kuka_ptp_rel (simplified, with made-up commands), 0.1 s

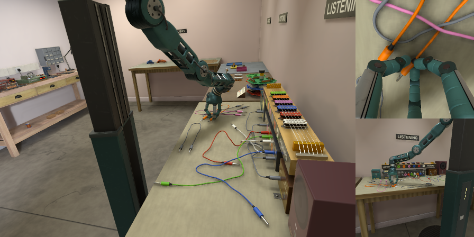R joints -47 38 37 41 -90 71, 333 387 15, -7 0 -100, 87 -48 -6, 7, tips 0 -17 153, 6 4 149, -10 5 151. Torso joints 811. Base. Camera 221 -780 505, -8 92 -38, 99 5 -10

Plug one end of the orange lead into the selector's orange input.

PTP_REL {A1 -0.02, A2 -0.78, A3 2.38, A4 0.03, A5 -1.18, A6 1.06}
GRIP(5.0)
